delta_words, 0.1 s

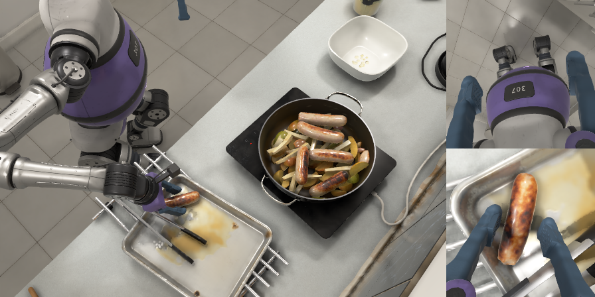R -187 973 355, 43 90 11, 24 0 -97, 45. L -161 777 867, 0 100 0, 5 0 -100, 100. Camera 1030, -6 89 46, 100 7 0

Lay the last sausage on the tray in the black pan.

R down 6 away 1 tipaway 0 L right 0
